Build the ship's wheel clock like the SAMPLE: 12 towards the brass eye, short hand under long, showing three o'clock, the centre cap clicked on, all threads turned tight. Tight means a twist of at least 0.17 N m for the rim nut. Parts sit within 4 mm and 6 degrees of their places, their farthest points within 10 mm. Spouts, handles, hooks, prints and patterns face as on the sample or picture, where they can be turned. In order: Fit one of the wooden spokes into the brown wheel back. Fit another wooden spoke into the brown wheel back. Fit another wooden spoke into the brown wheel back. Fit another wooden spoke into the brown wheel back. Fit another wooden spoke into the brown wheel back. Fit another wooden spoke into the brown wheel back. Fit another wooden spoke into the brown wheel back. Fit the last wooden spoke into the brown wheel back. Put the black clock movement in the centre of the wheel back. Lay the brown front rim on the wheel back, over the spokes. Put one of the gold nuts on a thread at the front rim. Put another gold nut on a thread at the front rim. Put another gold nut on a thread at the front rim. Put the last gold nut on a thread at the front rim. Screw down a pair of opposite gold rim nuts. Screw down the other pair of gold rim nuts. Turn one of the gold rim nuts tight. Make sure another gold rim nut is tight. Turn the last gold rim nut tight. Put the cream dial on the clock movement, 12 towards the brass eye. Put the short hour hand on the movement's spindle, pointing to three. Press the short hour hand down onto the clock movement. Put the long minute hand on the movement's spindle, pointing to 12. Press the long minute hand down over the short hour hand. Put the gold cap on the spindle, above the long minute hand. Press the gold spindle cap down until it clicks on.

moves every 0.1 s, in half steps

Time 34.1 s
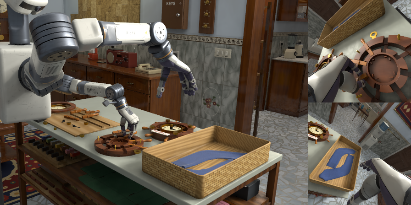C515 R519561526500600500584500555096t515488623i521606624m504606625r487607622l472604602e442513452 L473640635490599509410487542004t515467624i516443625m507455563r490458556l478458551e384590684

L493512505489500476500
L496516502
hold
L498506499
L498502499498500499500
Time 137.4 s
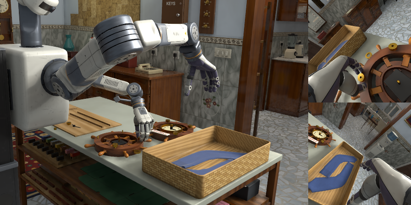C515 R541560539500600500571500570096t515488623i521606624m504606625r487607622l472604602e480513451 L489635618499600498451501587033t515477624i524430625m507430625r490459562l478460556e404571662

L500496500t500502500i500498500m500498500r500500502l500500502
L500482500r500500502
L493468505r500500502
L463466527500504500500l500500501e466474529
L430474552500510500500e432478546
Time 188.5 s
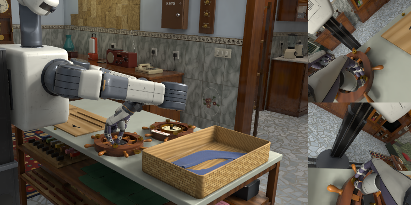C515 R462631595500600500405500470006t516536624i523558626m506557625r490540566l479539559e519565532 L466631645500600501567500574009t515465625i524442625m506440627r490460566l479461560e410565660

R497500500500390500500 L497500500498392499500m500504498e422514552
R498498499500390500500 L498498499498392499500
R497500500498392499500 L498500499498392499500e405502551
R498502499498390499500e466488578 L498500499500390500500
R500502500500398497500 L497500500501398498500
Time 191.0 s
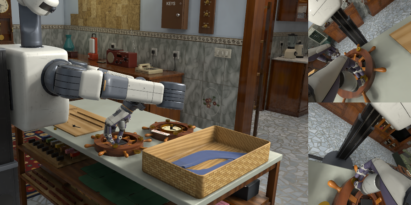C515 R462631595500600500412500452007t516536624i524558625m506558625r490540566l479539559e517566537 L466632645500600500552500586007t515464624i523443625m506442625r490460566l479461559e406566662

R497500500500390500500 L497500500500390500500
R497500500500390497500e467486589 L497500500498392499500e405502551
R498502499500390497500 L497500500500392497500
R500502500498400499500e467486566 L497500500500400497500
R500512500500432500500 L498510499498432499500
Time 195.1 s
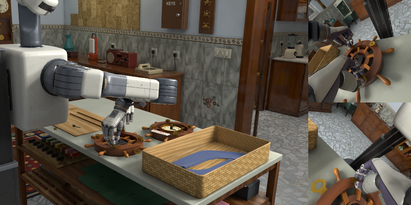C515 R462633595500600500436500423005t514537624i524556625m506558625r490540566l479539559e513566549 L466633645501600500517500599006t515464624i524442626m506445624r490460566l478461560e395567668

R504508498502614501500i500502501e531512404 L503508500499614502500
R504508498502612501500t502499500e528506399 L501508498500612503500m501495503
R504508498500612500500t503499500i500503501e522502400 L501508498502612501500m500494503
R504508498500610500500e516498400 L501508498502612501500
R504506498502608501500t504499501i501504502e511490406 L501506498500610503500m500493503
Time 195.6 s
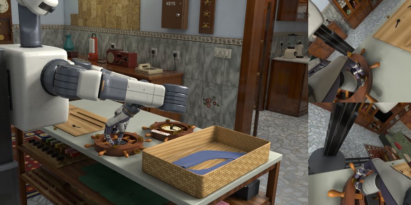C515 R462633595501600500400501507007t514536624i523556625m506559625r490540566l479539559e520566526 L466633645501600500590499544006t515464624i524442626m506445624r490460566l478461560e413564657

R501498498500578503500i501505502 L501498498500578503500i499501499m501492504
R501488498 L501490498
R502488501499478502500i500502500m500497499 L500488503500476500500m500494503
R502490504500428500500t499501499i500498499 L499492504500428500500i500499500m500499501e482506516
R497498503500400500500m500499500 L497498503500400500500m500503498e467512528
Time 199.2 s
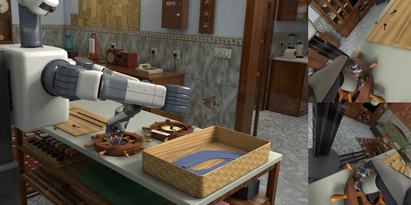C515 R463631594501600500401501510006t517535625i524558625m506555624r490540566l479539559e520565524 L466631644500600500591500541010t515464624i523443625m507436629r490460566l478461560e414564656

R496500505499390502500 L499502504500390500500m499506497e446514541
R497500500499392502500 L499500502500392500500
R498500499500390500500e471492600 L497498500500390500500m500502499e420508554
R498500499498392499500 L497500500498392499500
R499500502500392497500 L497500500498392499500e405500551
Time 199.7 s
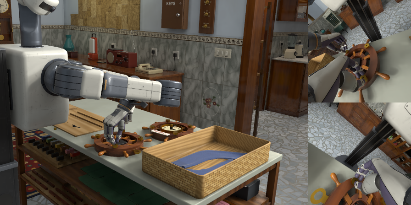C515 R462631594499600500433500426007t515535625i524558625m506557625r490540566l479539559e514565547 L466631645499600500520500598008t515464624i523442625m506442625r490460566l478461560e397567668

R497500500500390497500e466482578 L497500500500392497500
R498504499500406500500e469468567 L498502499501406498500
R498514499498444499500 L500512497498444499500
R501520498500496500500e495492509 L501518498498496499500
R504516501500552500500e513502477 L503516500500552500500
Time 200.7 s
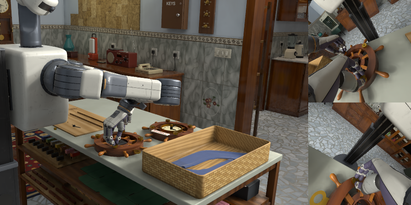C515 R462633595501600500422501437006t513536624i524556625m506558625r490540566l479539559e516565543 L466633645501600500536499593006t516464624i523442625m506446623r490460566l478461560e402566664

R506508499500612503500t504500500i500503501e526504398 L503510500500612503500t498500500i501501500m501494503
R504508498499612502500 L501510498500612503500m501493504
R504508498500610500500 L501510498502612501500m500492504
R503504497502594501500i501504502 L501506498500596503500t498501501e529482474
R501494498500558503500i501505502 L501496498500560503500m500491505
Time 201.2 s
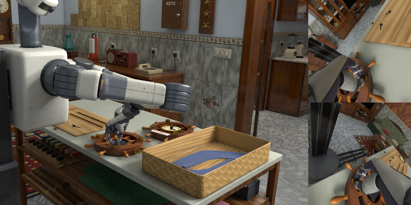C515 R462633595501600500405501532007t516536624i523556625m507560626r490540566l479539559e521564520 L466633645501600500598499520005t515464624i524442625m506445624r490460566l478461560e415563655

R503486500500506503500 L500490500500506503500i499501500m501491505
R502488504500452500500t500500501i500501500m500496499 L499492504500450500500i499500500m501493503
R499494504500412500500t498500500i500498499m500498499e492504573 L499496504500412500500t501500499m500500499e475514521
R496500502500394500500 L497500503500394500500m500504497
R497500503500390500500m500501500 L499500502500392500500m500505498
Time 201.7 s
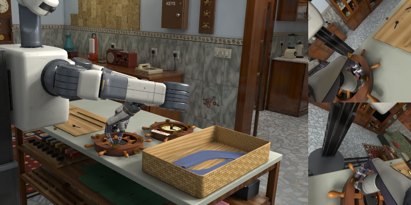C515 R462631595500600500400500500007t516536625i524559626m506557625r490540566l479539559e519564529 L466631644500600500587500550010t514464624i523443625m507438627r490460566l478461560e412564658

R497500500500392500500e475498601 L499500502500392500500m500503499e433512548
R497500500498390499500 L498500499498392499500
R498500499498390499500e468478597 L497500500498390499500e409502555
R497500500498390499500 L497500500498390499500
R500500500500392500500e465478575 L499498502500392500500
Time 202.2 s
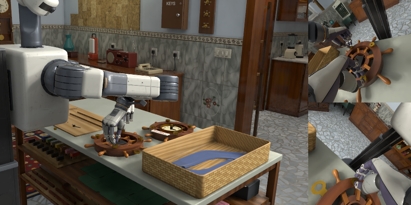C515 R462631595500600500449500414007t515536624i524558626m506558625r490540566l479539559e512562552 L466632645500600500502500600008t515465624i523443625m507441626r490460566l478461560e392566670

R498506499500408500500 L498502499500408500500
R500514500500446500500 L498512496500446497500
R501520498498496499500 L500520497500496497500
R503514500501552498500e515514471 L503516500501552498500
R504508501501590498500e528516446 L503514503502590501500
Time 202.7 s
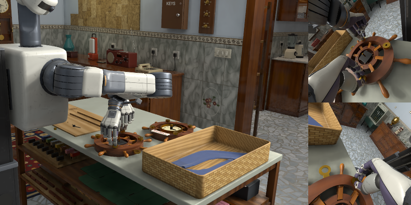C515 R461633594500600500476500403006t514536624i524557625m506558625r490540566l479539559e509562558 L466633645501600500472500596007t515464624i523442625m506444624r490460566l478461560e384567673

R504508501500610500500e535524425 L502512501502610501500
R504508501500612503500 L502512501502612501500
R504508501500612503500i500502501 L502512501502614501500m500496503e598496443
R503508500500610500500t502500501 L502510501500612503500t499500501m500495503e588488442
R503508500500614500500t503500501i500503501 L502510501500614503500m500494503e575488445
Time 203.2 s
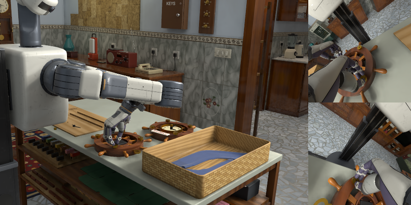C515 R462633595501600500408501461006t513536624i523556625m506558625r490540566l479539559e517565538 L466633645501600500561499579006t515464624i523442625m506445624r490460566l478461560e406566662

R504508498500612503500i500504501 L503510500500610503500e559488452
R504508498500612503500t504500500 L501510498502610501500m500493504e549484462
R503508497500596503500t505499500i501504501 L501510498502596501500m500493504e531484474
R501506496500558503500 L501510498500558503500i501501500m500492504
R500506497i501503501 Lt499502500m501491504
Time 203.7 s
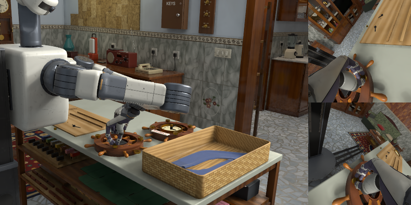C515 R462633595500600501408500539008t514536624i524559626m507559626r490540566l479539559e521564518 L466633645501600500599499513005t515463625i524442626m506445624r490460566l478461560e416562655

Rt505499501m500498500 L500512500499506502500
Ri500498500 Lm501490504
Rm500498499
Rm499498499 Li499500500
Rt504499500i500499499m499497499 Lm501489505
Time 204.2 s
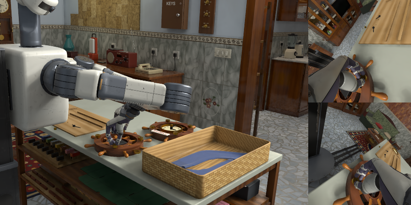C515 R462633595500600501408500540008t515536625i524559626m506559626r490540566l479539559e521564518 L466633645501600500599499511006t515464624i524443626m506444624r490460566l478461560e416562654

R501504498 L500508500
R501496498 L498500499m501488505
R501488498499492502500 L498492499502492501500
R500488500498456499500 L497492500500456500500
R499492502498418499500t497500500m501498499 L499496502500418500500t500499500m500498501e476512520
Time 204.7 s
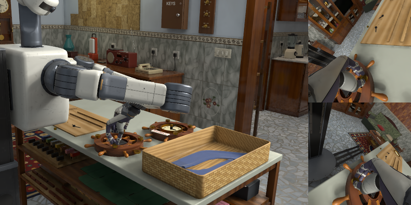C515 R463631594500600500405500530007t519535625i524558625m506556625r490540566l479539559e521563520 L466632644501600500598499522013t515465625i524442626m507433629r490460566l478461560e415562655

R497498503500396500500m501501500 L499500504499396502500m499507498
R497500503499390502500t497501500e482504599 L499500504500392500500m499509497
R499500502499390502500 L499500502500392500500
R497500500500390500500m500501500e471492600 L498498499498390499500m500503498e422508555
R497500500500392500500 L498498499498392499500
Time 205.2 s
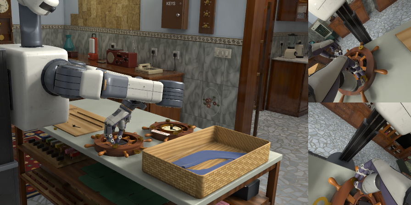C515 R462631595499600500418500442007t515536625i524558625m507557625r490540566l479539559e516565542 L466632645500600500542500591007t515464625i524442626m506442626r490460566l478461560e402566665

R498500499498392499500 L497498500500392500500
R500500500498392499500e464486579 L497500500500392500500e400502545
R500504500500400497500 L498502499500400497500
R500512500501436498500 L498510499500436497500
R498520499500484500500 L500520497498484499500e486502504
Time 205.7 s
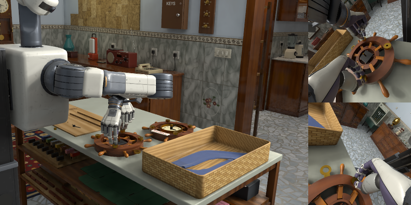C515 R462632595500600500487500401007t515536625i524558625m506558625r490540566l479539559e508562559 L465632645500600500461500592007t515464625i524442626m506442625r490460566l478461560e381567674

R501516498500542500500e510514478 L501518498500542500500
R504508501500584500500e524512455 L503512500503586500500
R504508501500606500500e534514430 L503512500502608501500m500497502
R506508499500610500500t501499500i500501501e535516418 L503510500500610500500
R506508499499612502500t502498500e535512405 L503510500499612502500i500499500m500496503
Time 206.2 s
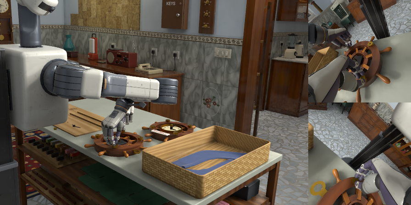C515 R461633595501600500432501427006t513537624i524557625m506558625r490540566l479539559e513565548 L466633645501600500523500597006t516464625i524443625m506445624r490460566l478461560e397567667

R506508499499612502500t503498500e532508400 L503510500502612501500m501495503
R506506499500612500500t504499500i500502501e527504396 L503510500502612501500
R504508498500612500500t504499501i500503501 L501510498502612501500m501494504
R504508498502612501500t504500501e517494396 L501510498500612503500t499501500m501493504
R504504498500602503500e512488409 L501508498500602503500m500492504
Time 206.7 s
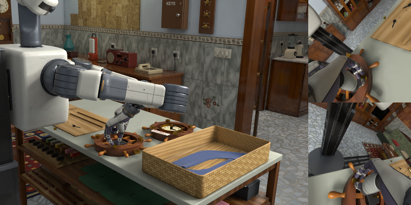C515 R462633595501600500401501512007t514536624i523557625m507559625r490540566l479539559e520565525 L466633645501600500592499539005t516464624i524442625m506446624r490460566l478461560e414564656

R503494497500566503500i500503501m500498500 L501498498500568503500m500491504
R501486498500518503500 L501490498502520501500m500490505
R500488503500460500500i501500500m499496499 L499492502502462501500m501492504
R499494504500418500500t499500500i500499499 L497496503500418500500m500497501e479512519
R497500503500396500500t498500500m500500499 L497500503499396502500m500504498
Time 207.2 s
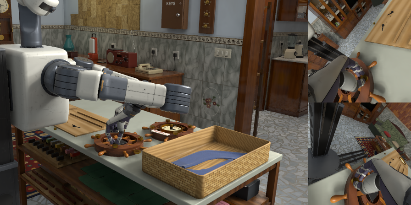C515 R462631594500600500401500514008t517535625i524559626m506557625r490540566l479539559e520565523 L466632644500600500593500537011t515464624i524442625m507436629r490460566l478461560e414563656

R497500503499392502500i500499500m500501500e483502597 L500500503500390500500m500506497
R497500500500392500500 L500500500500392500500e437510547
R497498500500390500500 L497498500498390499500
R498500499498390499500e467492595 L497498500498390499500
R499500502498392499500 L497500500498392499500
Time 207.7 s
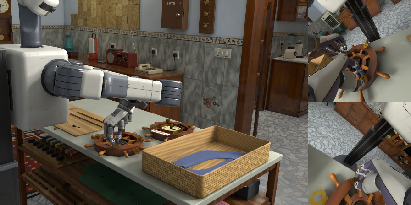C515 R462631595499600500431500428008t515535625i524558626m506558625r490540566l479539559e514565547 L466632645500600500523500597008t515465624i524442625m507442626r490460566l478461560e397566667

R500500500500392497500e466484578 L500500500501392498500e401498546
R498504499501400498500 L498502499501402498500
R501512498501438498500 L498510499500438497500
R500520500498484499500 L500518497498486499500
R503516500498542499500e508512481 L503516500500542500500e540506486
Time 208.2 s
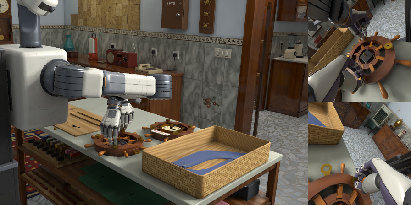C515 R461633594500600500487500401007t515535625i524558626m506558625r490540566l479539559e508564559 L465633645500600500461500592008t515465624i524442625m507443625r490460566l478461560e381567674

R504508501500584500500e523512452 L503514500500584500500e578504470
R504508501502608501500t500501500i500501500e534514430 L502512501500608500500
R504508501502612501500e536516414 L503510500502612501500i500501500m500496502
R503508500502612501500e534516407 L503510500502614501500m500495503
R503508500499612502500t502500500i500503501e530510406 L501510498502612501500t499500500m500494503
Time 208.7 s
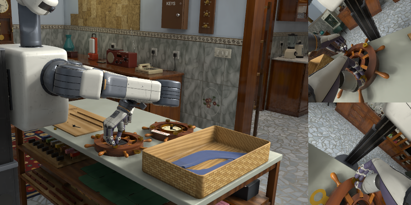C515 R462633595501600500419501441005t513536625i524556625m506558625r490540566l479539559e515566543 L466633645501600500541499591006t516464624i524442626m506445624r490460566l478461560e402566665

R503508500499612502500e526504400 L501510498500612503500
R503508500500612503500e522500397 L501510498500612503500m500493504
R504508498502612501500t503499500i500504501e516496397 L501510498500612503500i500501500
R503506497502602501500e510490411 L501510498500604503500m500492504
R501506498500566503500t503499500i501505502 L501510498500568503500m500491504
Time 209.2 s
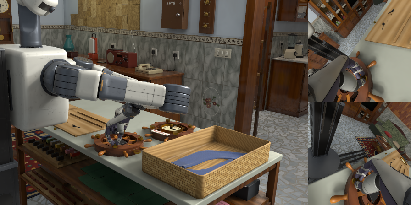C515 R462633595501600500404501529006t514536624i523556625m506559626r490540566l479539559e520565520 L466633645501600500597499523006t516464624i524442626m506445624r490460566l478461560e415563655

R501506498500528503500t503499500 Lm501491504
R502506501i501504501m501498499 Lt498501500i500501499m501490504
Ri500499499
Ri500497499 L500510500500502500500m501490505
Rm500497499 Lt499501501m501489505
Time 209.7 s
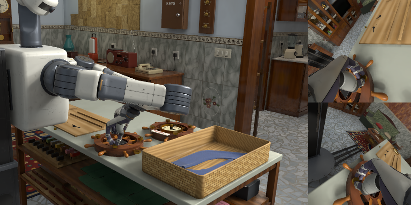C515 R462633595500600501408500540008t516536624i524559626m507559626r490540566l479539559e521564518 L466633644500600500599500511006t514464624i524443625m506444624r490460566l478461560e416562654

R501498498 L500500500
R501490498499498502500 L499492502500498500500
R501488498497464500500 L499490502500464500500t500501500m501490505
R500492500498424499500t499500500m499496498 L499494502500424500500m500495502
R497498503500398500500t498500500m499500500e490508589 L499498502499398502500t501500500m500506498e470518525
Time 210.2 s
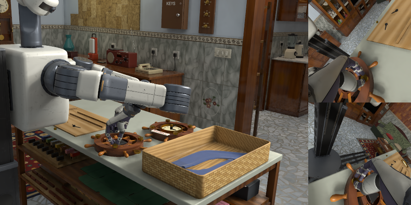C515 R462632594500600500400501508007t517535624i524558625m506556624r490540566l479539559e520565522 L466631644501600500590499543012t514465625i524443625m507434629r490460566l478461560e414563656

R496500505500392500500 L499502504499392502500m499508497
R497500503500390500500m500502501 L499500502500392500500i500500501m499507497
R497500500500390500500e472498601 L497500500500390500500e425514552
R498500499500390500500 L497498500500390500500m500501499
R500500500498390499500e466486590 L497500500500390500500e406500553
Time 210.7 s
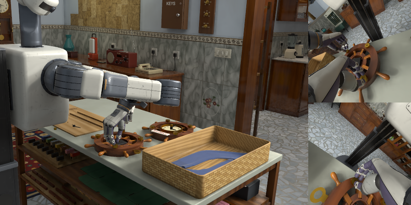C515 R462632594499600501435500424007t515535624i524558625m506558625r490540566l479539559e514565546 L466632645499600500518500598008t515465625i524443626m506442625r490460566l478461560e399566667

R499500502498392499500 L498502499500392497500
R499500502498396499500e466482570 L498500499500398497500
R498510499500428500500 L498508499500430497500
R498520499500472500500 L500516497498474499500
R501520498500532500500 L503518497500530500500e527508489
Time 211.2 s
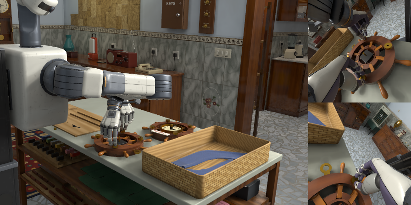C515 R461633594500600500487500401007t515535624i524557625m506558625r490540566l479539559e508563559 L465633645500600499462501593007t515465625i524443626m506444624r490460566l478461560e381567674

R504510501501578498500 L503512500500576500500e568508473
R506510502500606500500 L502510501502606501500t500499499i500499499e595504459
R504510501500610500500 L503510500500612500500e599502451
R504510501500612500500t501500501i500503501 L503510500500614500500m501496502e598496445
R503510500502614501500 L503510500502614501500t498501500m501495503e590494442
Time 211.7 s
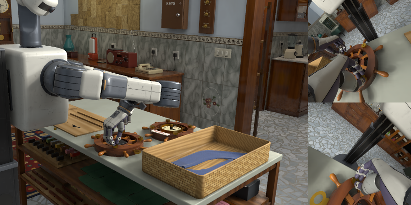C515 R462633595501600500416501446006t514536624i523555625m506558625r490540566l479539559e515566544 L466633645501600500546500589005t517463624i524442625m506445623r490460566l478461560e401567665

R504510501502614501500i500504502 L501510498502614501500m501494503e578490445
R504510498500612503500 L501510498500612503500t497502501m500493504e564490449
R504510498499612502500t503500501i501505502 L501510498500612503500t497502501i499501500e554486456
R504508498499608502500t503500500 L501508498500608503500t497503501m500492505e540484466
R503500497502574501500i501506501 L501500498500576503500i500502501m501491505
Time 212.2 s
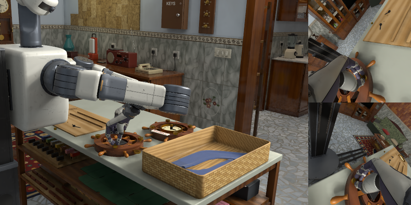C515 R462633595501600500406501534006t514537625i523556625m506559626r490540566l479539559e520565521 L466633644501600500598499518005t515463624i523442625m506445624r490460566l478461560e415563655

R500492497502530501500t503499500i501506501 L500490500500532503500m501490505
R500490500500472500500t502499500 L499490502502472501500t500501500m501491504
R500492503500426500500i500499500m500497499 L497494503502424501500t501500500
R499496504499398502500t499500500i500497500m500499500e490506589 L497500503500398500500t502499500i500499499m500503498e467518528
R497498503499390502500 L499502504500392500500m499506497
